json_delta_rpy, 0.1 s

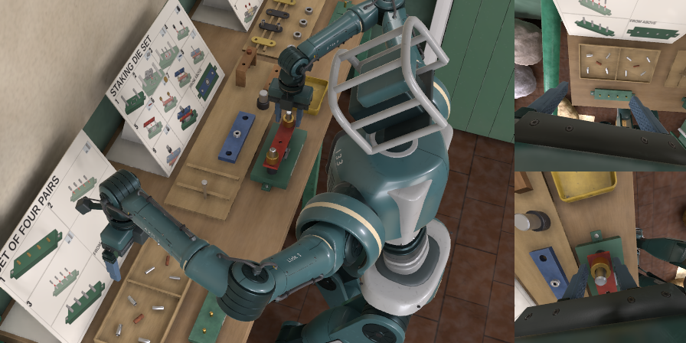R 367 -226 84, 0 1 -100, -99 -16 0, 45. L 411 436 282, 0 0 -100, 0 -100 0, 110. Base. Camera -191 1102 1608, 28 -57 -77, -89 -46 2

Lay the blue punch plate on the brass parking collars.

{"right": {"position": {"x": -0.1, "y": 0.0, "z": 9.8}}}
